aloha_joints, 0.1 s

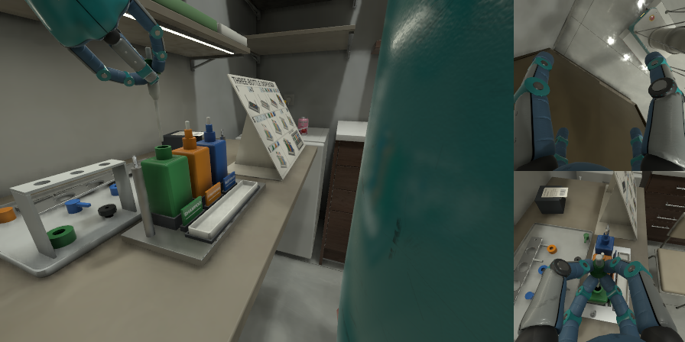R joints 136 40 -123 119 -80 95 108, 406 -271 249, 26 -78 -57, -81 14 -56, 13, tips 0 -16 123, 14 0 123, 0 10 122, -11 0 122. L joints 84 96 -58 114 -66 103 -48, 358 397 278, 0 0 -100, 0 -100 0, 126, tips 0 73 123, 73 0 123, 0 -73 123, -73 0 123. Torso joints 477. Base. Head -60 20. Camera 123 -80 221, 47 -81 -35, -86 -51 0
[1.474, 1.670, -1.014, 1.987, -1.156, 1.796, -0.843, 1.00, 0.000, 0.073, 0.123, 0.073, 0.000, 0.123, 0.000, -0.073, 0.123, -0.073, 0.000, 0.123, 2.369, 0.702, -2.153, 2.073, -1.393, 1.658, 1.880, 0.10, 0.000, -0.016, 0.123, 0.014, 0.000, 0.123, 0.000, 0.010, 0.122, -0.011, 0.000, 0.122, 0.477, 0.000, 0.000, 0.000, -1.039, 0.357]

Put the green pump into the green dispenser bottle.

[1.474, 1.670, -1.014, 1.986, -1.156, 1.797, -0.844, 1.00, 0.000, 0.073, 0.123, 0.073, 0.000, 0.123, 0.000, -0.073, 0.123, -0.073, 0.000, 0.123, 2.332, 0.662, -2.178, 2.080, -1.414, 1.618, 1.933, 0.00, 0.001, -0.007, 0.118, 0.000, -0.004, 0.116, 0.004, 0.007, 0.120, -0.010, -0.003, 0.122, 0.477, 0.000, 0.000, 0.001, -1.039, 0.357]
